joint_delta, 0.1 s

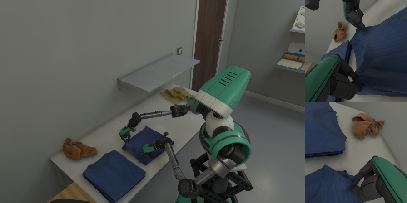R joints 48 39 -38 83 40 -69 27, 615 -261 52, -7 4 -100, 100 -2 -7, 0, tips 15 35 125, 17 51 125, 7 45 63, -10 43 56, -22 42 51. L joints 49 13 -70 104 9 -80 53, 458 -98 53, 13 0 -99, -93 36 -12, 0, tips 16 -36 125, 17 -52 126, 6 -45 63, -10 -43 56, -22 -41 51. Torso joints 260. Base. Camera 457 976 1170, -3 -85 -53, -100 5 -2

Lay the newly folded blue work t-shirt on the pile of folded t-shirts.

R510475481464481498495500t503530487i506472485m500500500r500500500l501499501 L482512506484505542503500t503469486i507530484m500501501r500500500l501501501 B500500500
